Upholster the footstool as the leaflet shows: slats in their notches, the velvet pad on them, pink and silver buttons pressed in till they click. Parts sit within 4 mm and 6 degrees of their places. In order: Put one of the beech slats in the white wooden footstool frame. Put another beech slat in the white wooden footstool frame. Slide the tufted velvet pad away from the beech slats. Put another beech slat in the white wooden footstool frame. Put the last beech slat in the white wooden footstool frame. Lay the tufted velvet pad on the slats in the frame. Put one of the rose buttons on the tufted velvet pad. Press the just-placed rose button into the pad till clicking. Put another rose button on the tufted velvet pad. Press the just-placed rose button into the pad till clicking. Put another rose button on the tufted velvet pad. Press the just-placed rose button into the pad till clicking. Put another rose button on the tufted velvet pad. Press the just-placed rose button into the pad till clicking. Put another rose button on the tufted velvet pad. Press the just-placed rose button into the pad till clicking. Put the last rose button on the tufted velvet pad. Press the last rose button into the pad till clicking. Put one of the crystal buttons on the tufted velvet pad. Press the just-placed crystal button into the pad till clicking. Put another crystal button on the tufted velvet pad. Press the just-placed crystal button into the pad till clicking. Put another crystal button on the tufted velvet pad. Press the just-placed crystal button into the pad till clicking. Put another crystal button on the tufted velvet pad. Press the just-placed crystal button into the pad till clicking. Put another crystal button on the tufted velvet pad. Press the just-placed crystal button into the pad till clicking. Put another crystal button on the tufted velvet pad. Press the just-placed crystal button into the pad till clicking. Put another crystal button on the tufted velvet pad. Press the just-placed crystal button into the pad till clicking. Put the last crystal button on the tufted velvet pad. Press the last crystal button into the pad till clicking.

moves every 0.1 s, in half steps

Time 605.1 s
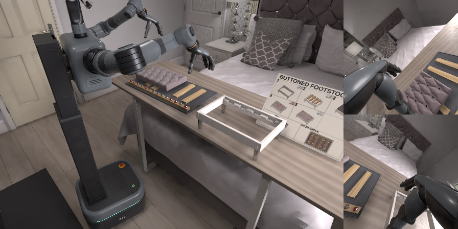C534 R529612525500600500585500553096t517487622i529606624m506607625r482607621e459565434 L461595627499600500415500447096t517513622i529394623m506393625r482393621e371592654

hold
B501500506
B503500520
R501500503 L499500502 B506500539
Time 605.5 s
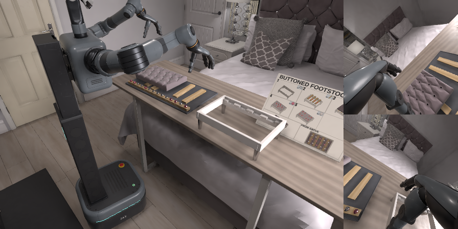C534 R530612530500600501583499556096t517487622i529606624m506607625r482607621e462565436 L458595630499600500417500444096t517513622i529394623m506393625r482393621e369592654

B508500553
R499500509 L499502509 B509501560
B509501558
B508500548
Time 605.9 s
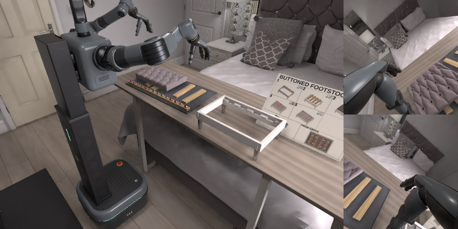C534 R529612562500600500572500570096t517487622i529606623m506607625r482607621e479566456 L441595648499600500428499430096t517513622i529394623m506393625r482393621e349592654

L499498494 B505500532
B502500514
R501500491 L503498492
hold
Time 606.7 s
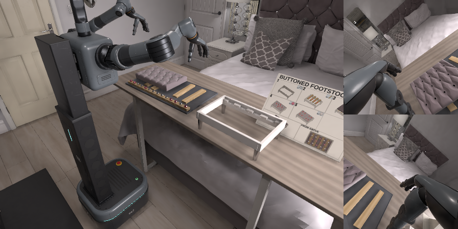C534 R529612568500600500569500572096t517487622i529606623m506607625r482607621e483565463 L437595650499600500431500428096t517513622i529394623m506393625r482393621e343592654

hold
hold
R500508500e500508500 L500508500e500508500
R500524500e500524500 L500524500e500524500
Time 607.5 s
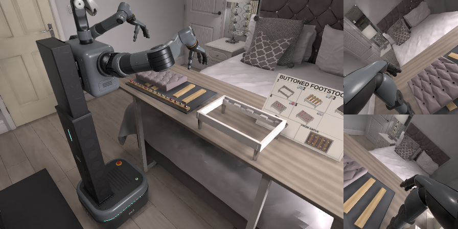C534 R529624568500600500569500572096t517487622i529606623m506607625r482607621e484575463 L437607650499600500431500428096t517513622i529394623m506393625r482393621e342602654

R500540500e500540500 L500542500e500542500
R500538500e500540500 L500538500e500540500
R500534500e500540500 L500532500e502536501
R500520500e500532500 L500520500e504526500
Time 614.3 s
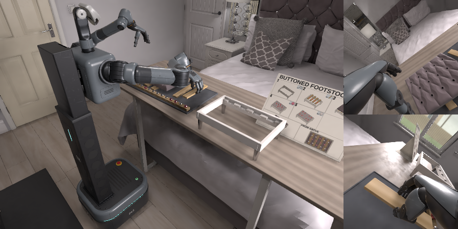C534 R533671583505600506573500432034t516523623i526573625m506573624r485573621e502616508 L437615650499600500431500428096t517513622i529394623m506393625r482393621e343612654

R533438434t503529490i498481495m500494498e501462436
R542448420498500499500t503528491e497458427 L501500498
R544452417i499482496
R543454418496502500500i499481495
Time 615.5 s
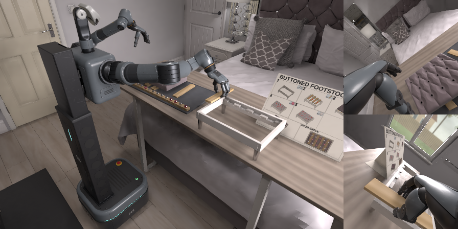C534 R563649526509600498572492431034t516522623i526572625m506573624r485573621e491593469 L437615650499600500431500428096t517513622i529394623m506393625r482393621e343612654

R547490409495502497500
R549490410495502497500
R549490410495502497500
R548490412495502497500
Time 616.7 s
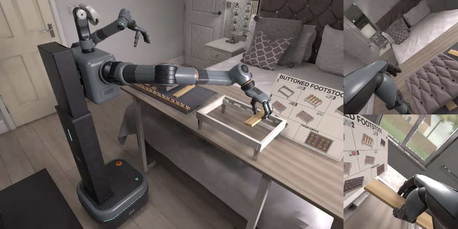C534 R600648471513599490570484430034t516522623i526572625m506573624r485573621e488593465 L437615650500600500431500428096t517513622i529394623m506393625r482393621e343612654

R527532472
R511524490
L497500501
R499500502498500499500t503529491i499482495
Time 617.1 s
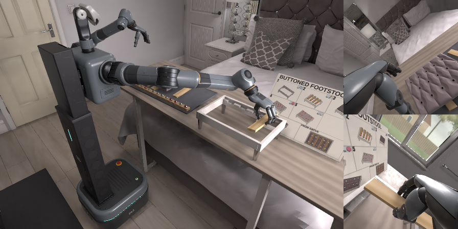C534 R603652468513599489570483430034t517522624i526572625m506573624r485573621e490597467 L437615650499600500431500428096t517513622i529394623m506393625r482393621e343612654

hold
hold
hold
R498500499
R498502496
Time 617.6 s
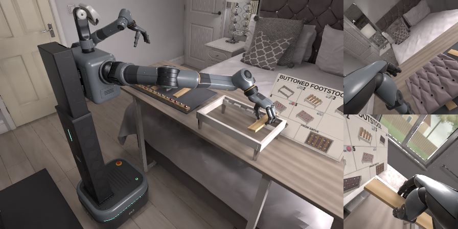C534 R603652468513598489570483430034t516522623i526572625m506573624r485573621e490597467 L437615650499600500431500428096t517513622i529394623m506393625r482393621e343612654

R496504495
R496506495
R498508496502500501500
R499508497
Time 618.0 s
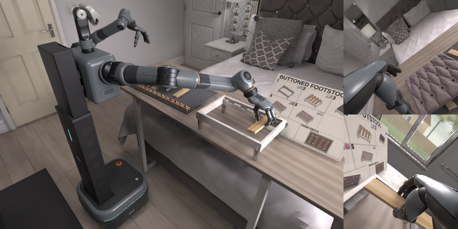C534 R602654467513599489570483430034t516522623i526572625m506573624r485573621e490597466 L437615650499600500431500428096t517513622i529394623m506393625r482393621e343612654

R500510500
R500510500
R500510500
R502508504
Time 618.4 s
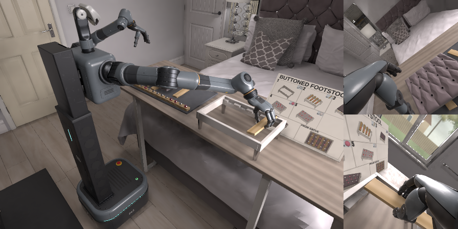C534 R602656467513599490570483430034t516522623i526572625m506573624r485573621e490598466 L437615650499600500431500428096t517513622i529394623m506393625r482393621e343612654

R502506504501500498500
R502504504
R500504500502500497500
R498506499505498496500
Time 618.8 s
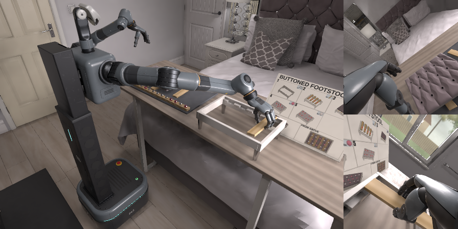C534 R603658468514599491570483430034t516522623i526572625m506573624r485573621e490598466 L437615650499600500431500428096t517513622i529394623m506393625r482393621e343612654

R497506498505498496500
R497508498503500495500
R498510499502500497500
R498510499
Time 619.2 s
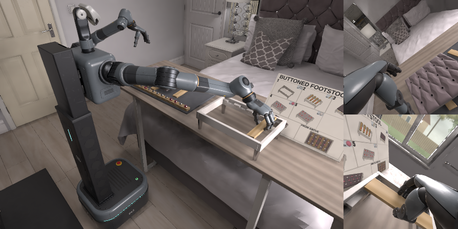C534 R603659467518598493570483430034t516522623i526572625m506573624r485573621e489597465 L437615650499600500431500428096t517513622i529394623m506393625r482393621e343612654

R497508501
R493504503
R494502501503500502500
R500502500509500508500
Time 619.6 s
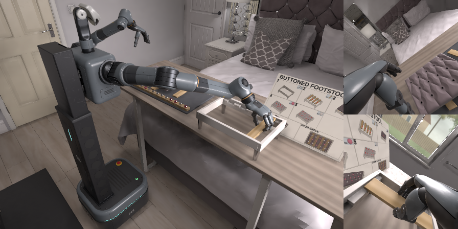C534 R602661468517598494570484430034t516522623i526572625m506573624r485573621e489597465 L437615650499600500431500428096t517513622i529394623m506393625r482393621e343612654

R503502499514500511500
R504502498513500513500
R504504498511500512500e512504518
R504502498509500508500
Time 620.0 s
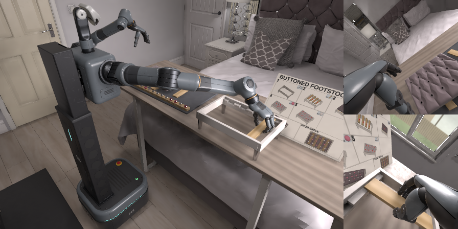C534 R602662467507600504571498429034t516522623i526572625m506573624r485573621e491599468 L437615650499600500431500428096t517513622i529394623m506393625r482393621e343612654

R503502499
R499504497
hold
hold
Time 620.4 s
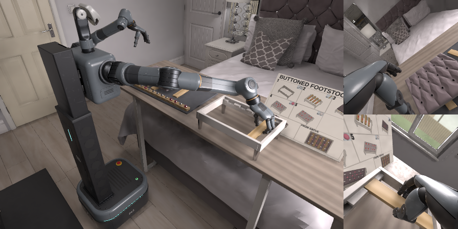C534 R602663467506600506571500429034t516522623i526572625m506573624r485573621e492599469 L437615650499600500431500428096t517513622i529394623m506393625r482393621e343612654

R500500500
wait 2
Rt501515497i499490498m500498500r500497499 L490500508500498500500
Rt499500500i500499500m500499500r500499500 L482500517
Rt500499500i500501500m500501500r500501500 L472500525500494500500
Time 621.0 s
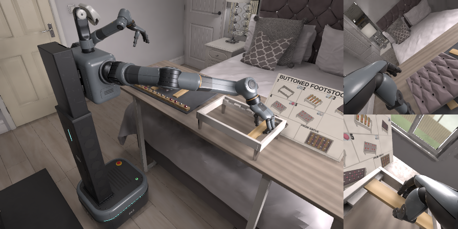C534 R602663467506600506571500429035t516521624i526572625m506573625r485573621e492599469 L435615651499600500432500427096t517513622i529394623m506393625r482393621e341612653

R500496500t500499500i500502500m500502500r500502500 L466500530500490500500
R500478500t500499500i500502500m500503500r500503500 L468500532500490500500
R499456502t500498500i500503500m500504500r500503500 L474498526500494500500
R489438514t501492500i501508500m500508500r499508500 L484500514
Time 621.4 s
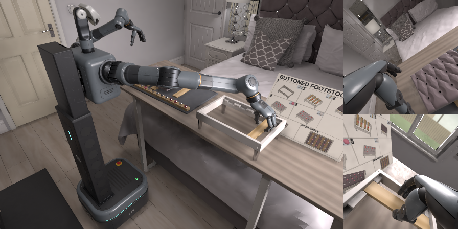C534 R603658467506600506571500429041t516518624i526575625m506576625r485576621e491598468 L428615658500600500436500423096t517513622i529394623m506393625r482393621e334612652

R477434532t501493500i501506500m500506500r499506500 L492500505500498500500
R462450559m500502500
R448478581t500499500 L500500500
R441496591501498503500
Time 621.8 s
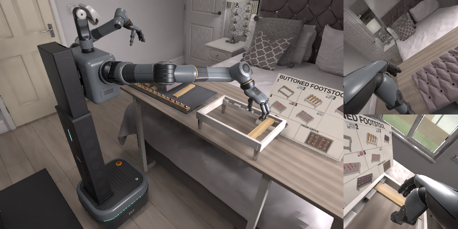C534 R595648479507600506571499429052t517512624i527581625m506581625r484581621e487591464 L427615659500600500437500422096t517513622i529394623m506393625r482393621e333612652

R440504592
R440506592
R440508592501498503500
R439508594
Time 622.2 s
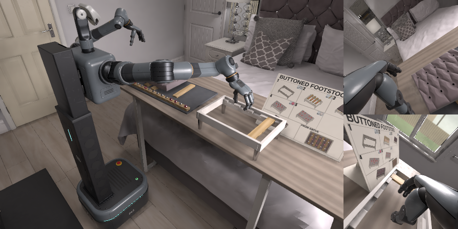C534 R582648500506600506572500430052t517512624i527581625m506581625r484581621e485589462 L427615659500600500437500422096t517513622i529394623m506393625r482393621e333612652

R439510594501496503500
R440508592
R440510592500496500500
R440508592500496500500
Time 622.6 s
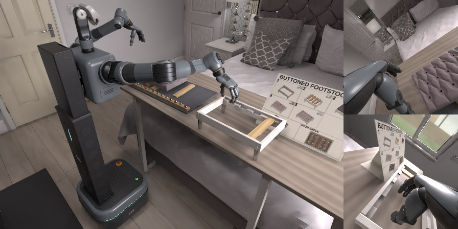C534 R569650520506600506573500432052t517512624i527581625m506581625r484581621e487590465 L427615659500600500437500422096t517513622i529394623m506393625r482393621e333612652

R440508592
R443508592501498503500e528520535
R443510592499496502500e529520543
R441510591499496502500
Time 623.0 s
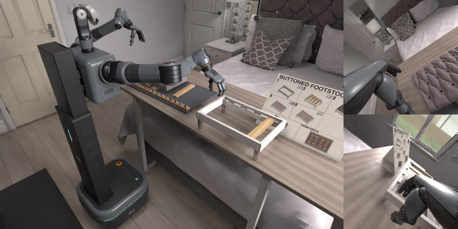C534 R556652541506600506575500433052t517512624i527581625m506581625r484581621e493595472 L427615659500600500437500422096t517513622i529394623m506393625r482393621e333612652

R441512591500496500500
R441514591500496500500
R442514589
R443514592502498501500
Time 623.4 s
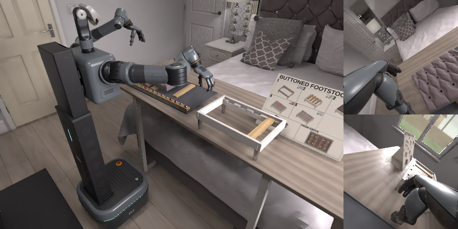C534 R544654558505600506576500435052t517512624i527581625m506581625r484581621e500602485 L427615659500600500437500422096t517513622i529394623m506393625r482393621e333612652

R443514592502496501500
R442514589e514522578
R441516591499498502500e509500585
R442516589e503484590 Le500500500
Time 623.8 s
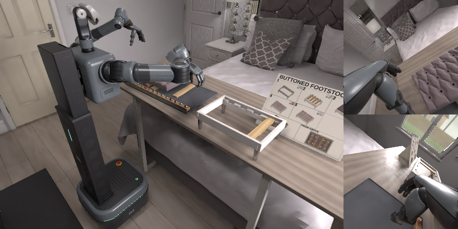C534 R530658581504600506577501437052t517512624i527581625m506581625r484581621e503607503 L428615659500600500437500422096t517513622i529394623m506393625r482393621e333612652

R442516589500498500500e496482590
R444518587e491486587
R449522579e484484587
R462530559e486494562
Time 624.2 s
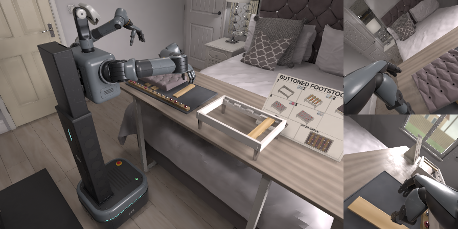C534 R519662599504600506578500437052t517512624i527581625m506581625r484581621e501603523 L427615659500600500437500422096t517513622i529394623m506393625r482393621e333612652

R477536535e491510537
R490524515e495514518 L501498498
R498510503e501508503
Re501500498 Le496494500
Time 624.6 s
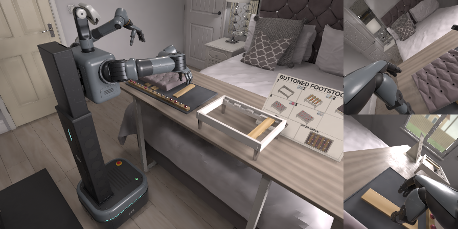C534 R515667606505600506578500437052t517512624i527581625m506581625r484581621e500605529 L428615659500600500437500422096t517513622i529394623m506393625r482393621e333611652

hold
hold
hold
R503520499
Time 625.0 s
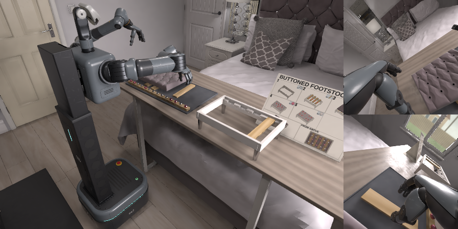C534 R514667606504600506578500438052t517512624i527581625m506581625r484581621e500605529 L427615659500600500437500422096t517513622i529394623m506393625r482393621e333611652

R503540499
R500554500
R500558500
R500552500
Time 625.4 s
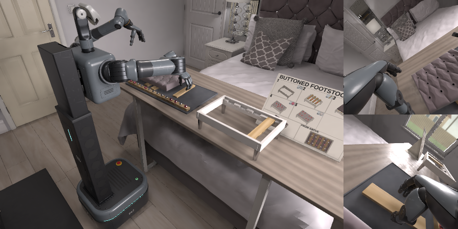C534 R515678606504600506578500437052t517512624i527581625m506581625r484581621e499610530 L428615659500600500437500422096t517513622i529394623m506393625r482393621e333611652

R500538500
R498522499
hold
Rm500501500
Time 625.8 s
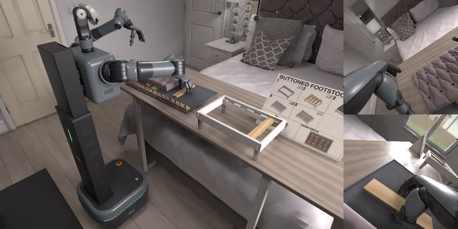C534 R515683606505600506578500438052t517512624i527581625m506580624r484581621e499613530 L427615659500600500437500422096t517513622i529394623m506393625r482393621e333611652

hold
Rt500503500i500497500m500498501r500497500
Rt500508500i499492500m500492501r501492500
Rt500512500i499488500m500489501r501488500
Rt500504500i500496500m500494500r500495500
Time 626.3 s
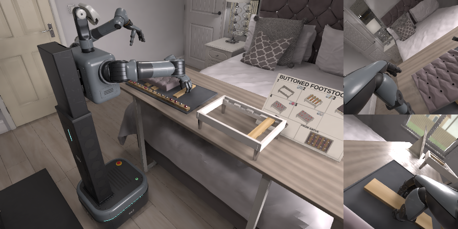C534 R515683605505600506578500437039t517519624i526573625m506577626r485572621e499613530 L427615658500600500437500422096t517513622i529394623m506393625r482393621e333611652

Rt501509498i500496499m500496499r500497500
Rt502524493i499488496m500493497r500496499
Rt504538486i498479494m500489497r500493498
Rt504537485i498478493m500490497
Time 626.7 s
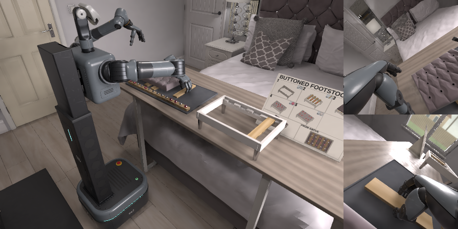C534 R515683606505600506578500438034t517523623i526573624m506574624r485573621e499613530 L427615659500600500437500422096t517513622i529394623m506393625r482393621e333611652

Rt504539485i498474493m500489498
Rt504538485i498474492
R500500500
R500486500t504537485i498476492
R501468498t504535487i498478493m500491497e503478495
R507446490t504533489i498479494m500492498r500494499
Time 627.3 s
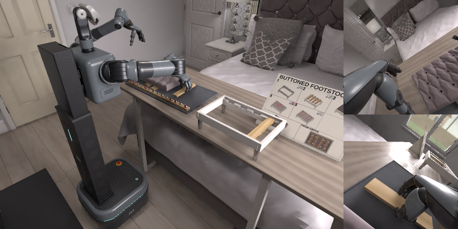C534 R515680606505600506578500438034t517522623i526572624m506573624r485573621e499611530 L428615659500600500437500422096t517513622i529394623m506393625r482393621e333611652

R511432476t503531490i498480495
R527436451t503530490i498481495m500493498
R542448427t503528491i499482495
R551462414497502501500m500494498e511468417
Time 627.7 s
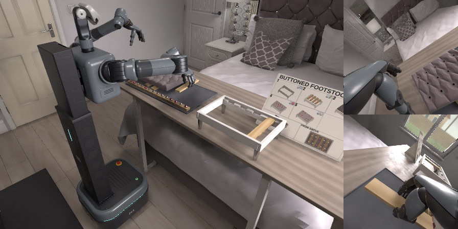C534 R521667595505600507578500438034t517522623i526573625m506573624r485573621e502604518 L427615659500600500437500422096t517513622i529394623m506393625r482393621e332611652

R552468412497502498500t503527492e504468419
R552470412495502497500e499470421 L500500500
R551472414494504498500t503529491
R551474414496504500500
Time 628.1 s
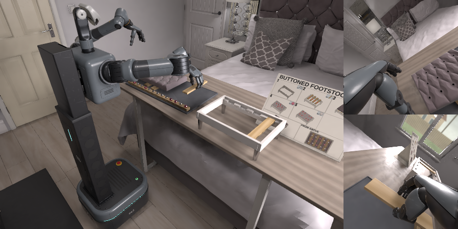C534 R533660576506600503577497436034t517522623i526572624m506573624r485572621e502597500 L428615659500600500437500422096t517513622i529394623m506393625r482393621e333611652

R551476414497502498500t503531490i498481495m500493499
R552474412495504497500t504534488i498479494m500492498r500494498
R552474412495504497500
R552478412494504498500
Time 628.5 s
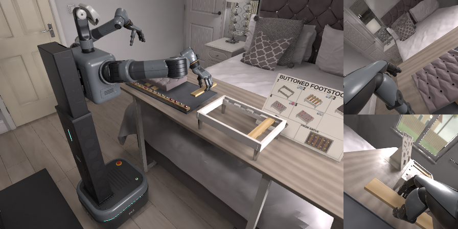C534 R544655556508600500575494434034t517522623i526572624m506573624r485572621e498594485 L428615659500600500437500422096t517513622i529394623m506393625r482393621e333611652

R551480409494504498500
R553484411495504497500t504533488
R554486409495504497500
R553488411495502497500
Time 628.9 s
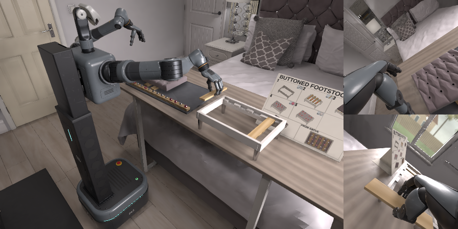C534 R556651536509599496573490433034t517522623i526572624m506573624r485572621e493591473 L428615659500600500437500422096t517513622i529394623m506393625r482393621e333611652

R553490411495502497500
R554490409495504497500
R554490409495504497500
R553490411498504496500t503532489i498480494m500493498r500495499
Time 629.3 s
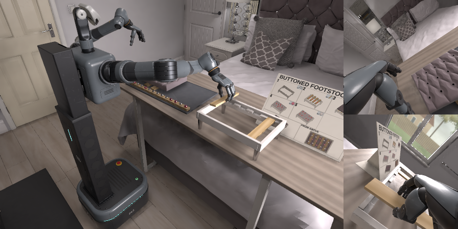C534 R568649515511599492572486431034t517522623i526572624m506573624r485572621e487589466 L428615659500600500437500422096t517513622i529394623m506393625r482393621e333611652

R553492411498502496500
R553490411495502497500t503531490i498481495
R553492411
R552496412499502497500t503530490m500494498
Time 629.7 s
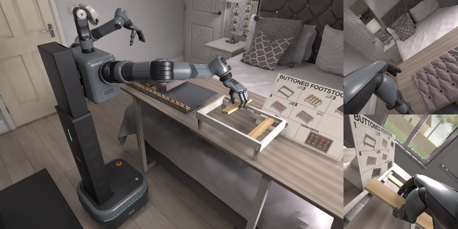C534 R580647495512599489570484431034t517522623i526572625m506573624r485572621e484588462 L428615659500600500437500422096t517513622i529394623m506393625r482393621e333611652

R549502417499502497500
R535516439
R520528465
R510522485
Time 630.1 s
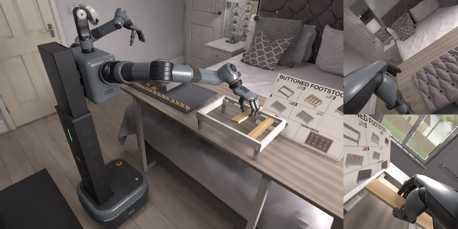C534 R588651481513599489569483430034t517522623i526572625m506573624r485572621e484589462 L428615659500600500437500422096t517513622i529394623m506393625r482393621e333611652

hold
R499500502
hold
hold
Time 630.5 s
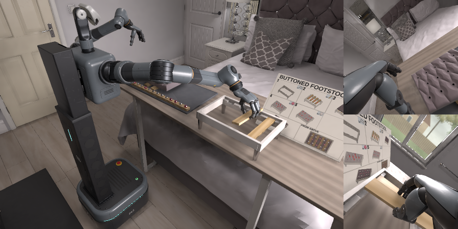C534 R589652481513599489570483430034t517522623i526572625m506573624r485572621e484589462 L428615659500600500437500422096t517513622i529394623m506393625r482393621e333611652

hold
R499502502501498498500
R496504502502496497500
R494508501502496497500
